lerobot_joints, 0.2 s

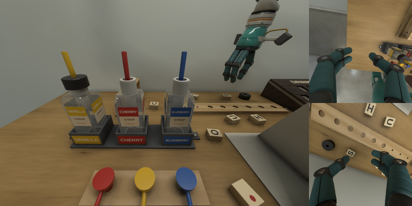R joints 109 70 -95 82 106 -74 -86, 571 -300 114, -1 4 -100, -48 88 4, 53, tips 0 -36 145, 12 34 147, -12 34 146. L joints 111 98 -75 109 -72 94 -48, 440 367 259, 0 0 -100, 8 -100 0, 40, tips 0 29 145, 12 -28 147, -12 -28 146. Torso joints 421. Base. Head 0 30. Camera 192 0 218, 87 0 -50, 0 -100 0
{"right_j1.pos": 109.3, "right_j2.pos": 70.3, "right_j3.pos": -95.0, "right_j4.pos": 82.4, "right_j5.pos": 105.9, "right_j6.pos": -73.9, "right_j7.pos": -86.4, "right_grip.pos": 42, "right_thumb_x.pos": 0.0, "right_thumb_y.pos": -35.8, "right_thumb_z.pos": 145.3, "right_index_x.pos": 11.5, "right_index_y.pos": 34.4, "right_index_z.pos": 146.6, "right_middle_x.pos": -11.5, "right_middle_y.pos": 33.8, "right_middle_z.pos": 146.2, "left_j1.pos": 110.9, "left_j2.pos": 98.0, "left_j3.pos": -75.4, "left_j4.pos": 108.9, "left_j5.pos": -72.0, "left_j6.pos": 94.4, "left_j7.pos": -48.5, "left_grip.pos": 32, "left_thumb_x.pos": 0.0, "left_thumb_y.pos": 29.1, "left_thumb_z.pos": 145.4, "left_index_x.pos": 11.5, "left_index_y.pos": -27.9, "left_index_z.pos": 146.7, "left_middle_x.pos": -11.5, "left_middle_y.pos": -28.1, "left_middle_z.pos": 146.5, "t1.pos": 420.9, "forward.pos": 0.0, "left.pos": 0.0, "turn_left.pos": 0.0, "pan.pos": 0.0, "tilt.pos": 29.8}

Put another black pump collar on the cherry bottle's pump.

{"right_j1.pos": 105.1, "right_j2.pos": 69.7, "right_j3.pos": -93.3, "right_j4.pos": 73.0, "right_j5.pos": 105.9, "right_j6.pos": -74.7, "right_j7.pos": -104.6, "right_grip.pos": 42, "right_thumb_x.pos": 0.0, "right_thumb_y.pos": -36.4, "right_thumb_z.pos": 145.3, "right_index_x.pos": 11.5, "right_index_y.pos": 34.7, "right_index_z.pos": 146.7, "right_middle_x.pos": -11.5, "right_middle_y.pos": 34.2, "right_middle_z.pos": 146.2, "left_j1.pos": 110.9, "left_j2.pos": 98.0, "left_j3.pos": -75.4, "left_j4.pos": 108.9, "left_j5.pos": -72.0, "left_j6.pos": 94.4, "left_j7.pos": -48.5, "left_grip.pos": 32, "left_thumb_x.pos": 0.0, "left_thumb_y.pos": 29.2, "left_thumb_z.pos": 145.3, "left_index_x.pos": 11.5, "left_index_y.pos": -28.3, "left_index_z.pos": 146.8, "left_middle_x.pos": -11.5, "left_middle_y.pos": -28.7, "left_middle_z.pos": 146.4, "t1.pos": 420.9, "forward.pos": 0.0, "left.pos": 0.0, "turn_left.pos": 0.0, "pan.pos": -0.1, "tilt.pos": 29.8}
